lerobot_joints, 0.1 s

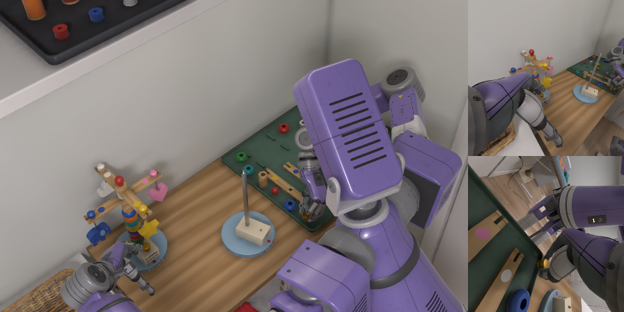R joints 115 65 -122 115 -51 63 33, 309 -168 42, 14 48 -87, -97 26 -1, 8, tips 15 31 124, 15 63 125, 6 44 70, -10 40 61. L joints 104 86 -68 98 127 -73 -9, 423 323 267, -25 -43 -87, -87 50 0, 96, tips 15 12 123, 21 -106 124, 4 -106 125, -13 -107 122. Torso joints 457. Base. Camera -219 681 1344, 47 -50 -72, -77 -63 -6
{"right_j1.pos": 115.4, "right_j2.pos": 64.7, "right_j3.pos": -121.8, "right_j4.pos": 115.4, "right_j5.pos": -50.6, "right_j6.pos": 63.0, "right_j7.pos": 33.3, "right_grip.pos": 8, "right_thumb_x.pos": 15.0, "right_thumb_y.pos": 30.5, "right_thumb_z.pos": 123.8, "right_index_x.pos": 15.2, "right_index_y.pos": 63.0, "right_index_z.pos": 125.1, "right_middle_x.pos": 6.3, "right_middle_y.pos": 43.7, "right_middle_z.pos": 69.8, "right_ring_x.pos": -9.7, "right_ring_y.pos": 40.4, "right_ring_z.pos": 61.5, "left_j1.pos": 103.6, "left_j2.pos": 85.9, "left_j3.pos": -68.3, "left_j4.pos": 98.3, "left_j5.pos": 127.2, "left_j6.pos": -73.0, "left_j7.pos": -9.1, "left_grip.pos": 100, "left_thumb_x.pos": 15.1, "left_thumb_y.pos": 12.0, "left_thumb_z.pos": 123.1, "left_index_x.pos": 21.1, "left_index_y.pos": -105.7, "left_index_z.pos": 124.2, "left_middle_x.pos": 4.0, "left_middle_y.pos": -106.2, "left_middle_z.pos": 125.3, "left_ring_x.pos": -12.5, "left_ring_y.pos": -106.9, "left_ring_z.pos": 121.5, "t1.pos": 457.4, "forward.pos": 0.0, "left.pos": 0.0, "turn_left.pos": 0.0}

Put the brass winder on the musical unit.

{"right_j1.pos": 117.3, "right_j2.pos": 64.6, "right_j3.pos": -120.9, "right_j4.pos": 123.9, "right_j5.pos": -52.1, "right_j6.pos": 57.5, "right_j7.pos": 43.8, "right_grip.pos": 0, "right_thumb_x.pos": 16.9, "right_thumb_y.pos": 50.5, "right_thumb_z.pos": 117.3, "right_index_x.pos": 18.1, "right_index_y.pos": 43.8, "right_index_z.pos": 118.3, "right_middle_x.pos": 6.3, "right_middle_y.pos": 43.7, "right_middle_z.pos": 66.8, "right_ring_x.pos": -9.7, "right_ring_y.pos": 40.4, "right_ring_z.pos": 58.5, "left_j1.pos": 103.6, "left_j2.pos": 85.9, "left_j3.pos": -68.3, "left_j4.pos": 98.2, "left_j5.pos": 127.2, "left_j6.pos": -73.0, "left_j7.pos": -9.2, "left_grip.pos": 100, "left_thumb_x.pos": 15.1, "left_thumb_y.pos": 12.0, "left_thumb_z.pos": 123.1, "left_index_x.pos": 21.1, "left_index_y.pos": -105.7, "left_index_z.pos": 124.2, "left_middle_x.pos": 4.0, "left_middle_y.pos": -106.2, "left_middle_z.pos": 125.3, "left_ring_x.pos": -12.5, "left_ring_y.pos": -106.9, "left_ring_z.pos": 121.5, "t1.pos": 457.4, "forward.pos": -0.1, "left.pos": 0.0, "turn_left.pos": 0.0}
